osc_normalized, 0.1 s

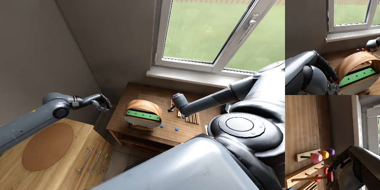R 405 -471 186, -22 -57 -79, 97 -18 -14, 6, tips 14 31 123, 25 63 124, 6 44 65, -13 41 58. L 456 48 358, -36 -46 -81, -80 60 1, 6, tips 17 -36 124, 24 -58 125, 6 -58 125, -13 -40 67. Base. Head -22 51. Camera 121 -29 820, 59 -24 -77, -38 -93 0

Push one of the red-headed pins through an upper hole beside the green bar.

[0.079, 0.061, -0.023, 0.093, 0.128, 0.007, 1.00, 0.000, 0.000, 0.000, 0.000, 0.000, 0.000, 0.000, 0.000, 0.000, 0.000, 0.000, 0.000, -0.012, -0.119, -0.001, 0.042, -0.041, -0.007, 0.88, 0.000, 0.000, 0.000, 0.000, 0.000, 0.000, 0.000, 0.000, 0.000, 0.000, 0.000, 0.000, 0.000, 0.000, 0.000, 0.000, 0.000]
